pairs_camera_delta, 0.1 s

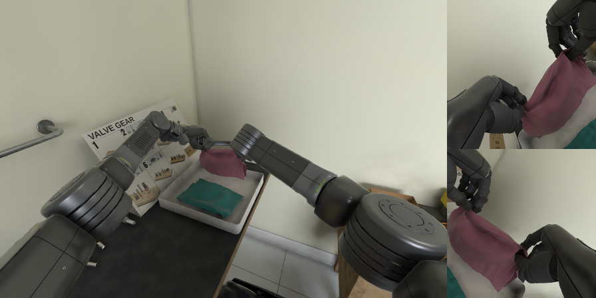R 60 30 710, 4 65 76, 8 -76 64, 0, tips 20 53 119, 21 66 126, 5 38 121, -12 49 122, -28 52 109. L -75 6 762, 25 69 68, -64 65 -42, 0, tips 15 -58 116, 24 -61 126, 3 -62 124, -13 -55 122, -28 -58 109. Base. Head 9 20. Camera 503, -2 -88 -48

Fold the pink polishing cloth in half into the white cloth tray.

R: position x=+0 y=+4 z=+1 rotation rx=+0.0 ry=+0.0 rz=+0.1 thumb thumb_x=+1 thumb_y=+26 thumb_z=-19 index index_x=-1 index_y=-25 index_z=-10 middle middle_x=+1 middle_y=-4 middle_z=-3 little little_x=+0 little_y=+0 little_z=+0 | L: position x=-1 y=+3 z=+2 thumb thumb_x=+6 thumb_y=-21 thumb_z=-15 index index_x=-5 index_y=+27 index_z=-12 middle middle_x=+2 middle_y=+10 middle_z=-4 ring ring_x=+0 ring_y=+0 ring_z=+0 little little_x=+0 little_y=+0 little_z=+0 | base forward=+0 left=+0 turn_left=+0.0
